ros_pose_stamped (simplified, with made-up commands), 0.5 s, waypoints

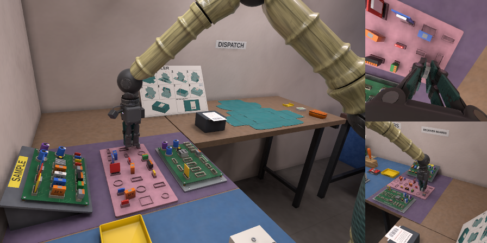R 818 -408 49, 0 0 -100, 49 -87 0, 12. Base. Camera 651 370 448, -3 -93 -37, -100 1 6
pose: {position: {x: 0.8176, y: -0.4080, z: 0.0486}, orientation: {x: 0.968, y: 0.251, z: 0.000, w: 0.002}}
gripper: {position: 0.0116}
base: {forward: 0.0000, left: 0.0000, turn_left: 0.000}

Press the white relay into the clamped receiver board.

pose: {position: {x: 0.6662, y: -0.3461, z: 0.0826}, orientation: {x: 0.974, y: 0.227, z: 0.001, w: 0.003}}
gripper: {position: 0.0002}
